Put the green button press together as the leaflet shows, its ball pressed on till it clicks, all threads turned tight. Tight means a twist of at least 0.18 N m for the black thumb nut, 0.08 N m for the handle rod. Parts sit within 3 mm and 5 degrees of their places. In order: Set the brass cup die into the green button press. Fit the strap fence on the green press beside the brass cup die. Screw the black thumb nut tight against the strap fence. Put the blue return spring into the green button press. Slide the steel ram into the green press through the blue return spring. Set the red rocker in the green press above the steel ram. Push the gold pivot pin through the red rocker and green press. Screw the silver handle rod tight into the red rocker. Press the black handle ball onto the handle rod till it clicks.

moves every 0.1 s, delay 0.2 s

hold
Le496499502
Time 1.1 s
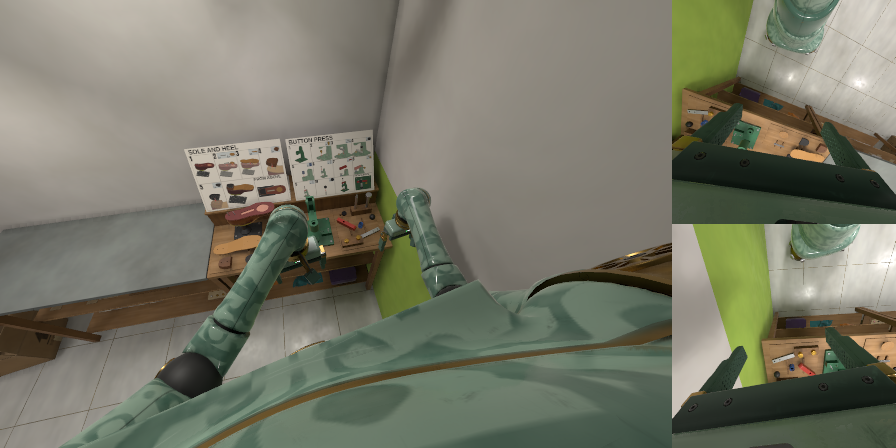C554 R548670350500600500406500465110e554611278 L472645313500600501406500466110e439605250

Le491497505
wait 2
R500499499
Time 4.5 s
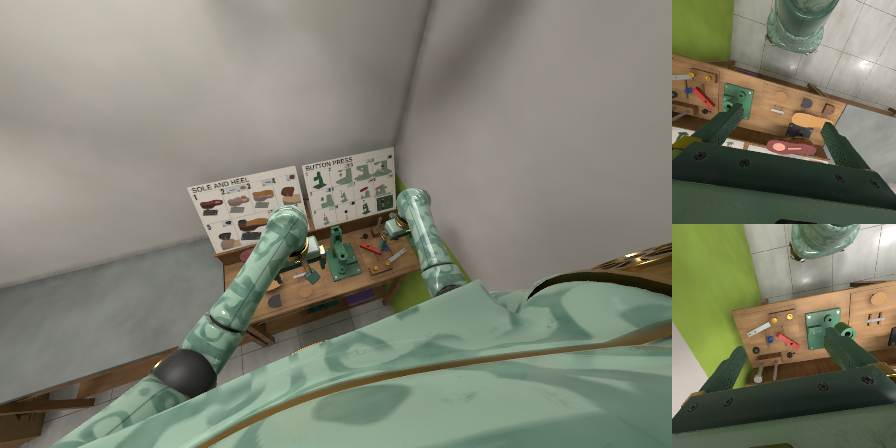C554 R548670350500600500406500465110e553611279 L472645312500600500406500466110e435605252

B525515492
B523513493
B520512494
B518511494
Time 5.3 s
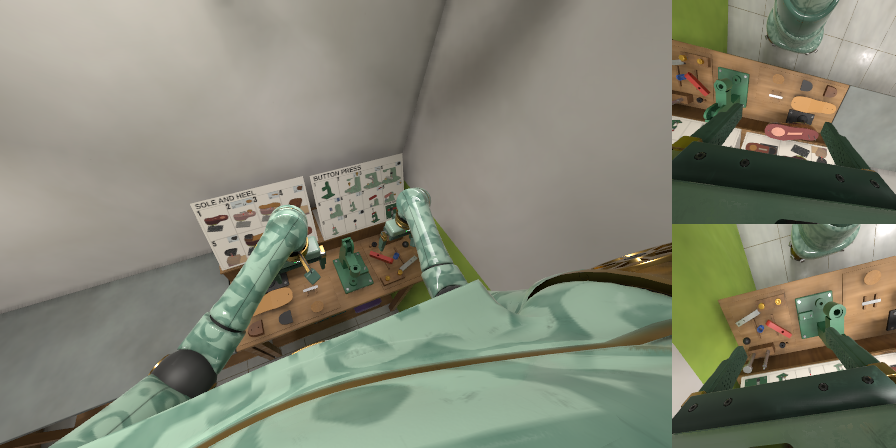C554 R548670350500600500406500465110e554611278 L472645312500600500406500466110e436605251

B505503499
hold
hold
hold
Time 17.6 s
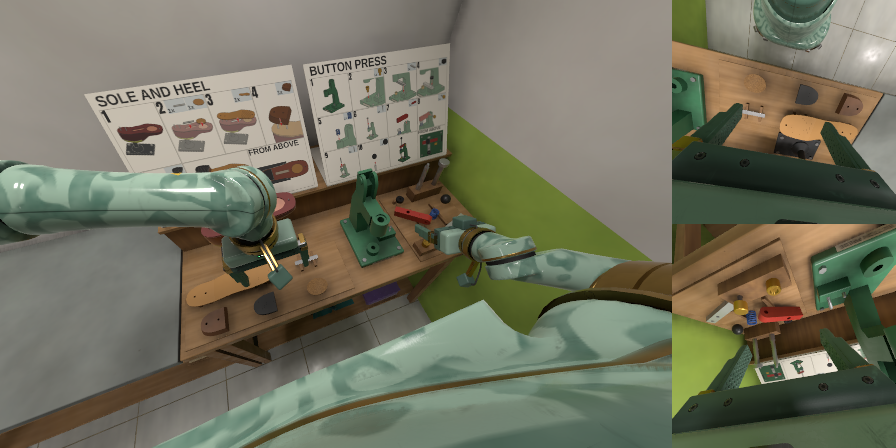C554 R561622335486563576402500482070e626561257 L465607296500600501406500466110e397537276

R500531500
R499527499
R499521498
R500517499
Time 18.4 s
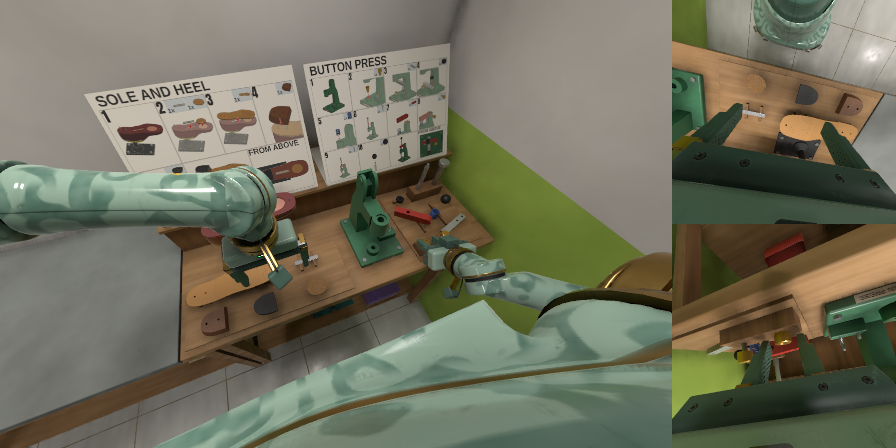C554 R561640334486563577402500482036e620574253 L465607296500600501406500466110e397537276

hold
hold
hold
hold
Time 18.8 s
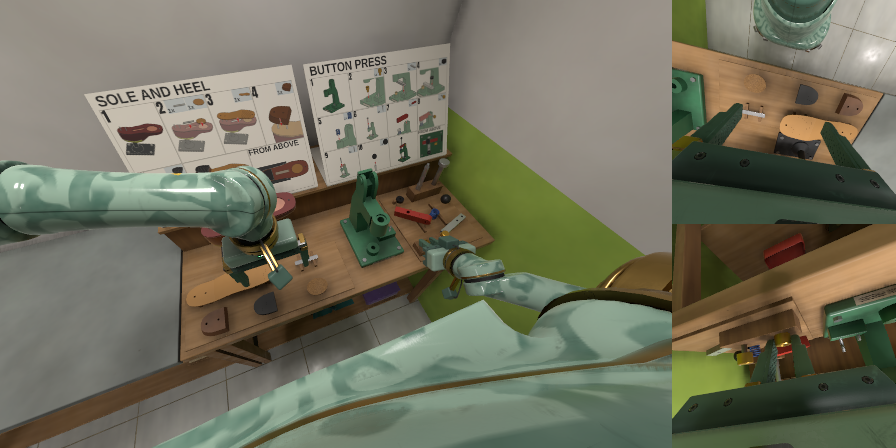C554 R561640335486563577402500482021e620574253 L465607296500600501406500466110e397537276

hold
R500487499e506488506
R497475497500499500500
R480474488500497500500
R462481479500494500500
R447489476501492500500
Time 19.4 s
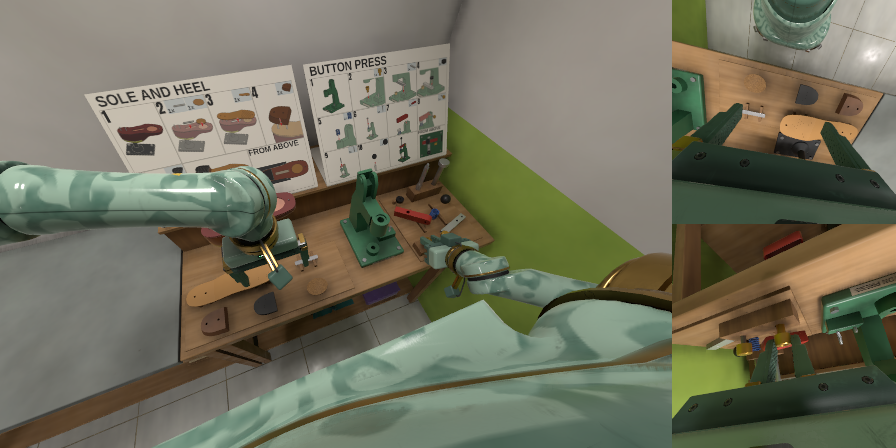C554 R560634334485563576402500481021e622570255 L465608296500600500406500466110e397537276

R441496481500492500500e474542499
R441502496500493500500e466546509
R445505510500493500500e463543517
R456505516500494501500
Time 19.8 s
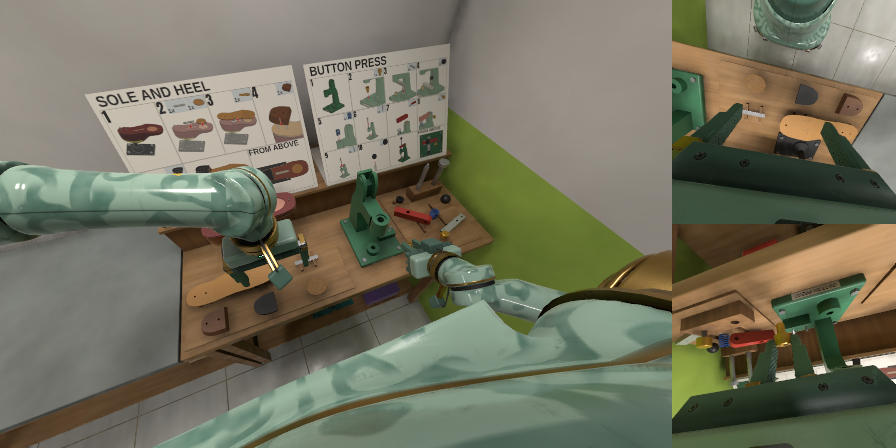C554 R538631326478563575404501472021e612586254 L465608297500600501406500466110e397537277

R470504514499496501500
R486502508
R496501502
hold
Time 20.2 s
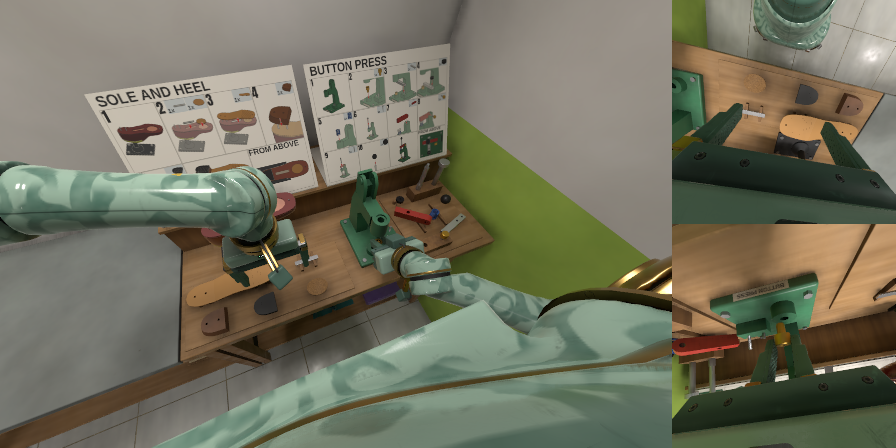C554 R522633331473563573406500465021e602596260 L465608296500600500406500466110e397537276

hold
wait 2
R500499501506500502500
R500499502511500504500
R500499500509500503500
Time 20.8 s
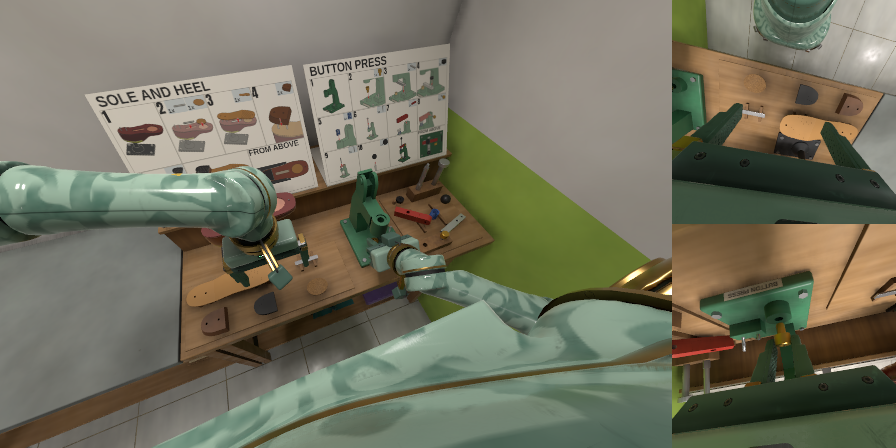C554 R521633332473562573406500465021e602596259 L465608296500600500406500466110e397537276

hold
hold
hold
R500500500
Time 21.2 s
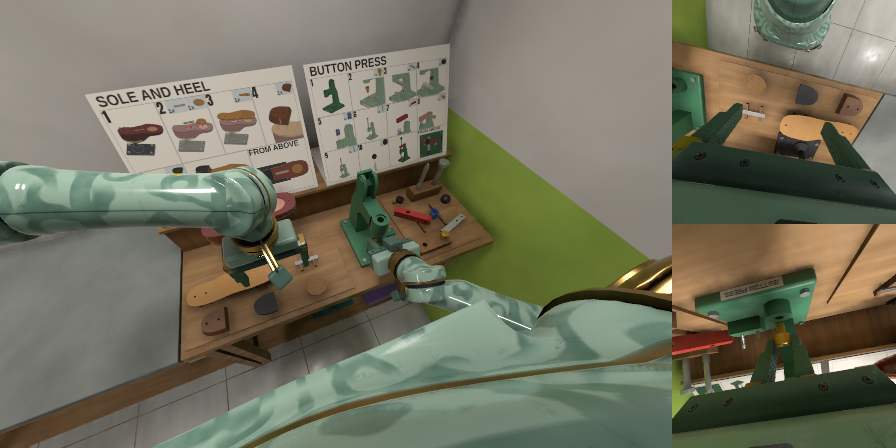C554 R521633332471554579406500465021e602596256 L465608296500600500406500466110e397537276

R499502500
R499504500
R500505499
R500506499
R500506499
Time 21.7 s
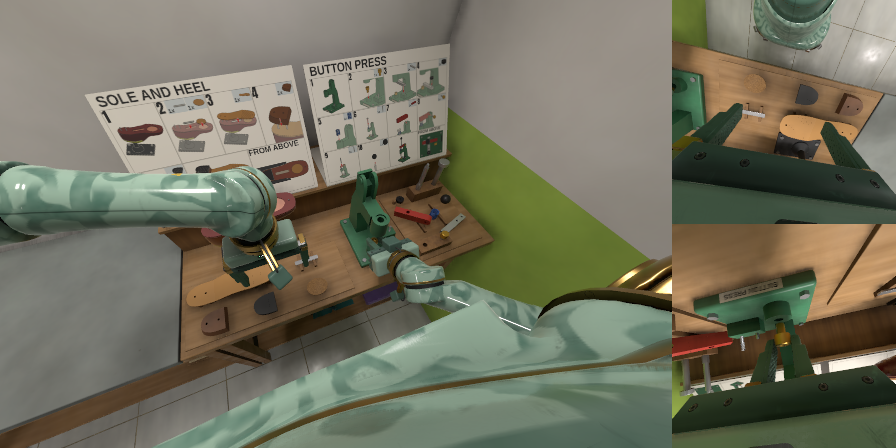C554 R521634332471554579406500465021e602597256 L465608296500600500406500466110e397537276

R500499500
hold
hold
hold
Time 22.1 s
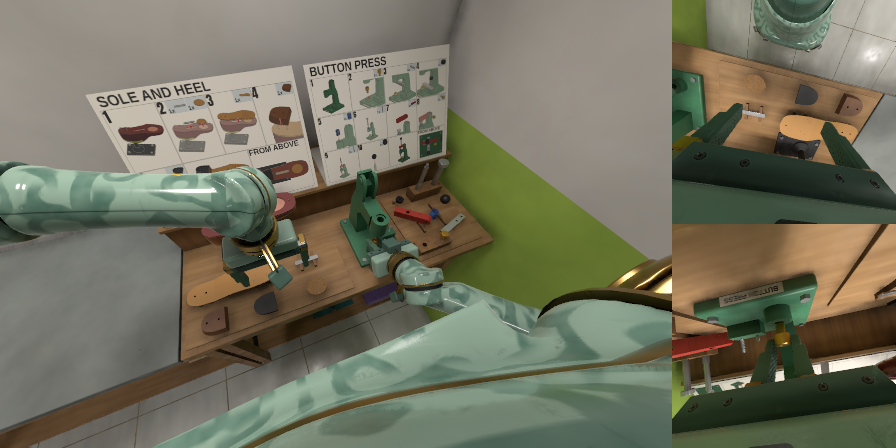C554 R521634332471554579406500465021e602597256 L465608296500600501406500466110e397537277

hold
hold
R500501500
R500502499
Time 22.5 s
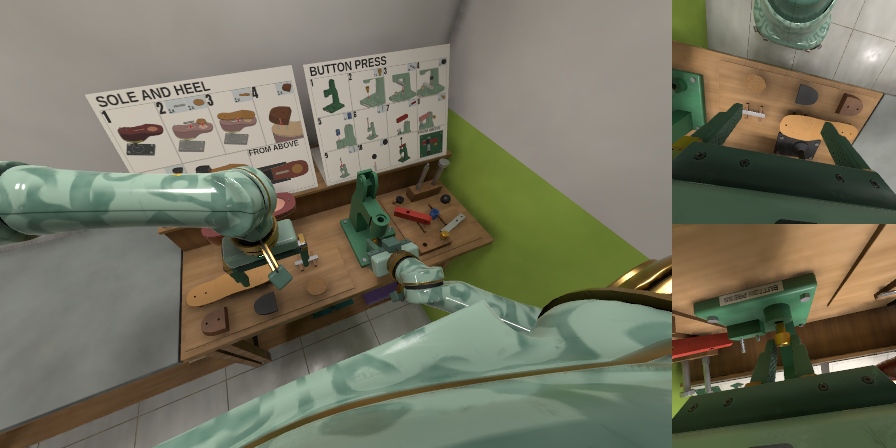C554 R521634332471554579406500465021e602597256 L465608296500600501406500466110e397537276

R500502499
hold
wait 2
R500501499499499499500
R501502499
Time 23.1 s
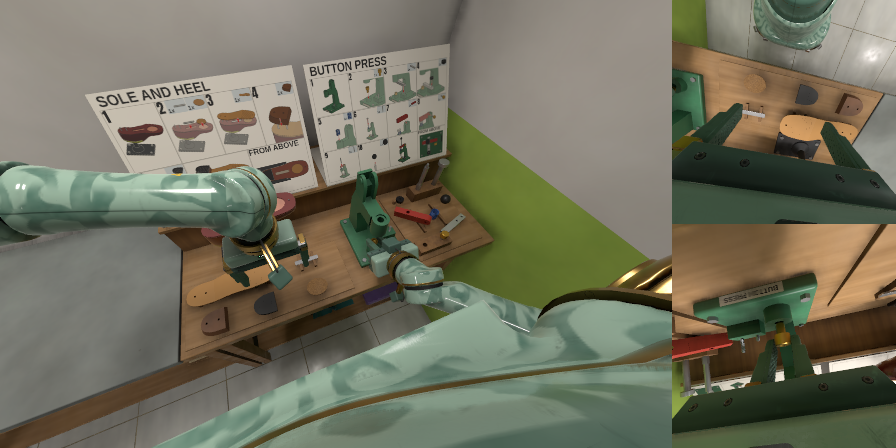C554 R521634332471554579406500465021e601597256 L465608296500600501406500466110e397537277

R501504499
R501506499
R500500500500500500500
hold
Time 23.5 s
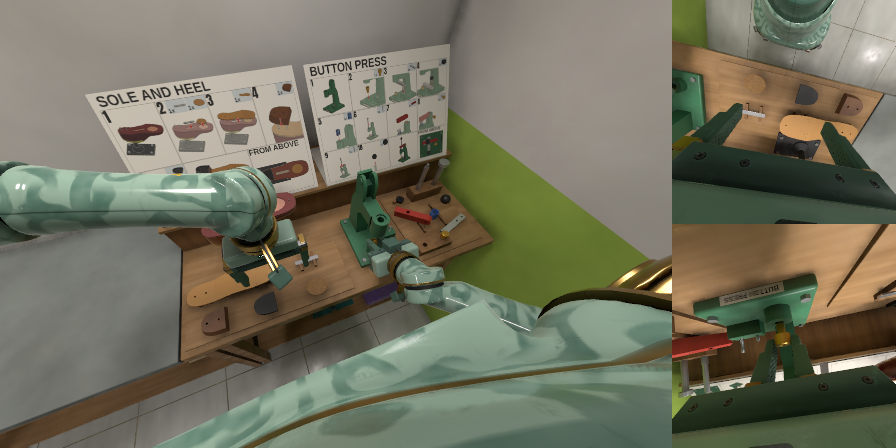C554 R521634332470553579407501464021e602597256 L465608297500600501406500466110e397537277

R500500500
hold
hold
hold
R500501499499501499500
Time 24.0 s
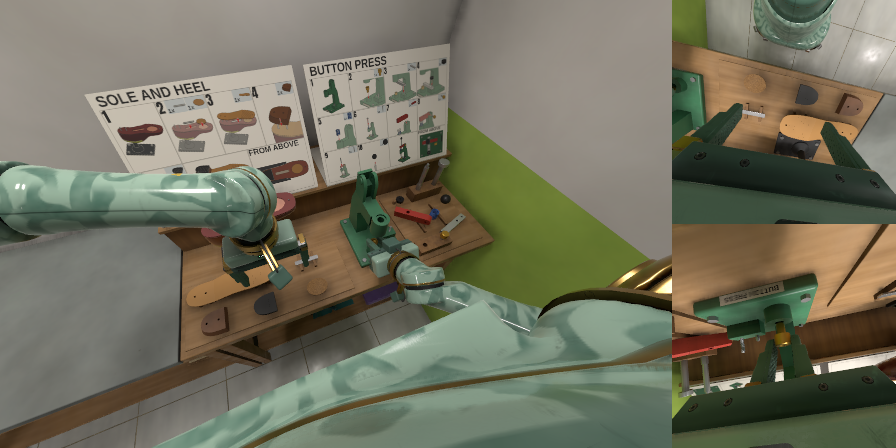C554 R521634332470554579407501464021e602597256 L465608296500600501406500466110e397537277

R500502499
R500502499499500500500
hold
hold
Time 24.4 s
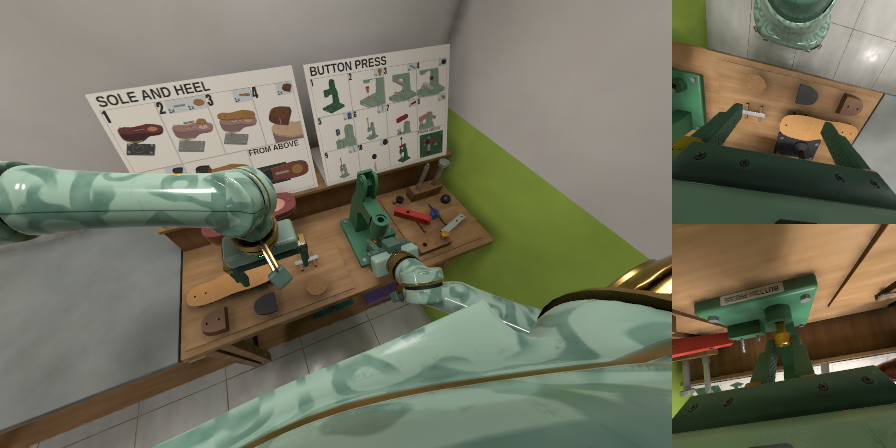C554 R521634332471554579406501465021e601597256 L465608297500600501406500466110e397537277

hold
R501501499
R501501498
R501503498
R501505499
R500507499
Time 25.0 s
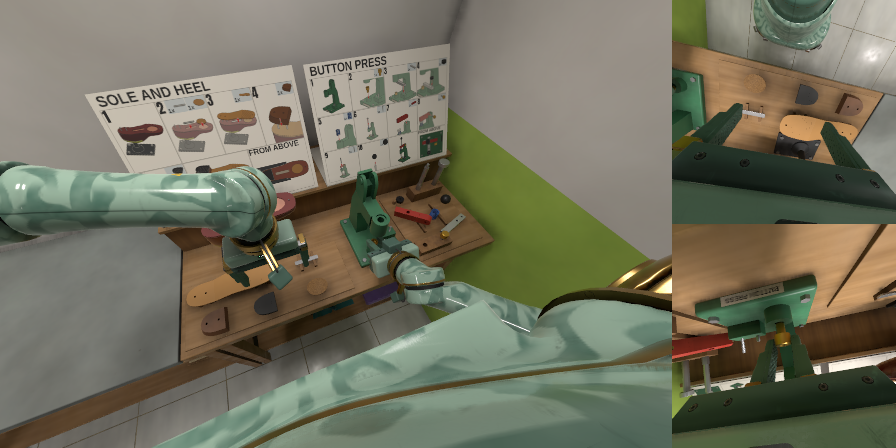C554 R521634332471554579406501465021e602597255 L465608296500600500406500466110e397537276

R500500500
hold
hold
hold
